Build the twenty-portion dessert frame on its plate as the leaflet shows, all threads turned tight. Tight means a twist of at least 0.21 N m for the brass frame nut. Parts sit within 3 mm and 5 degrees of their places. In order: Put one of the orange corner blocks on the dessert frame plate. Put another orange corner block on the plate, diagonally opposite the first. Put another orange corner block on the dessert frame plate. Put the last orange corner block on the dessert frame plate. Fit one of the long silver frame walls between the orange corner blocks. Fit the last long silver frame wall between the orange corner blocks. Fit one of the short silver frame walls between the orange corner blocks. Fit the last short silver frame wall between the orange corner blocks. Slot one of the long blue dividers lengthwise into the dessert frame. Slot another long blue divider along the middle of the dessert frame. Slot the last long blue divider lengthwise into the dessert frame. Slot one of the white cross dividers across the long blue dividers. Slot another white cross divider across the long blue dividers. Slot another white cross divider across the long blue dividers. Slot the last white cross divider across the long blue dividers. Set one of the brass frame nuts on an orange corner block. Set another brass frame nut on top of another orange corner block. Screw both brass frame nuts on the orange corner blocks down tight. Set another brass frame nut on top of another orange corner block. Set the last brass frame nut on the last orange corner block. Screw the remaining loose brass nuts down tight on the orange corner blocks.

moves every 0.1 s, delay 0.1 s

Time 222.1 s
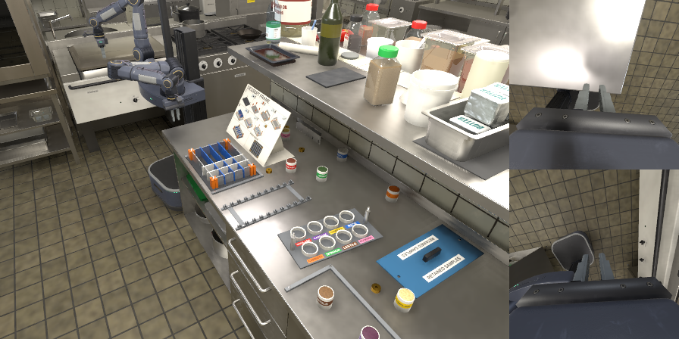C536 R241695849499600500461500592018e311604852 L384739699500600500414500449018e308671717

hold
hold
hold
hold
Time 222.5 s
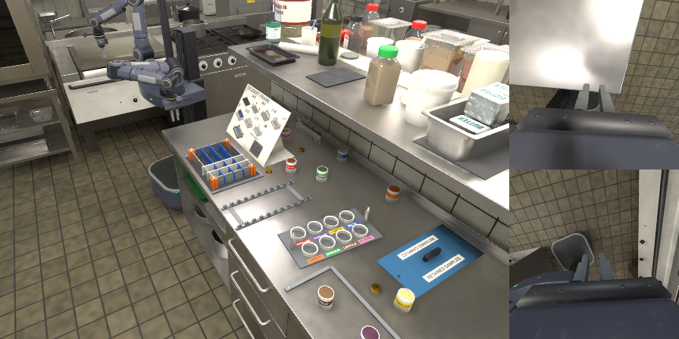C536 R240695849500600500461500592018e311604852 L384739699500600500414500449018e308671717

B496501500
B489503500
B481505500
B473507500
